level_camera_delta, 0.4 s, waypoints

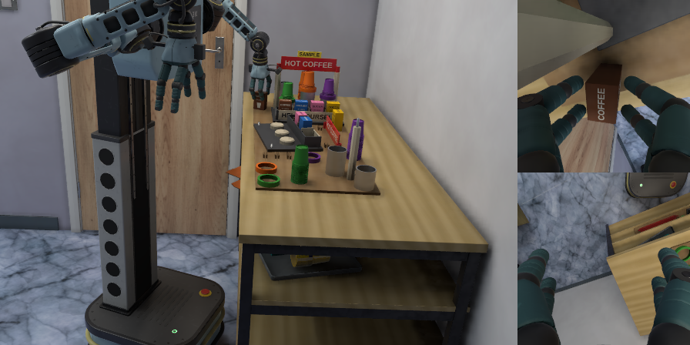R -153 310 1141, 0 100 0, 35 0 94, 112, tips 19 -66 131, 19 66 131, -19 66 131, -19 -66 131. L 39 547 2150, 7 98 18, -37 19 -91, 42, tips 19 29 131, 19 -29 131, -19 -29 131, -19 29 131. Base. Camera 619, 2 39 92, 100 -6 0

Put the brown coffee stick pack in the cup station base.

R500500500t500500500i500500500m500500500r500500500 L500500500500500500485t500491500i500508500m500508500r500492500 B500500500
